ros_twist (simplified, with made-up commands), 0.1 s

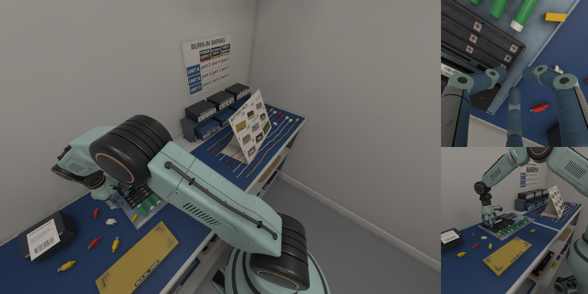R 549 211 71, 1 -9 -100, -3 100 -9, 26, tips 0 -21 146, 18 11 146, -18 11 146. Base. Camera 26 149 680, 47 -53 -70, -75 -66 0

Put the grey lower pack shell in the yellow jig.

twist: {linear: {x: 0.001, y: 0.000, z: -0.051}, angular: {x: 0.00, y: 0.00, z: 0.00}}
gripper: {position: 0.027}
thumb: {thumb_x: 0.000, thumb_y: 0.000, thumb_z: 0.000}
index: {index_x: 0.000, index_y: 0.000, index_z: 0.000}
middle: {middle_x: 0.000, middle_y: 0.000, middle_z: 0.000}
cmd_vel: {linear: {x: 0.000, y: 0.000}, angular: {z: 0.00}}
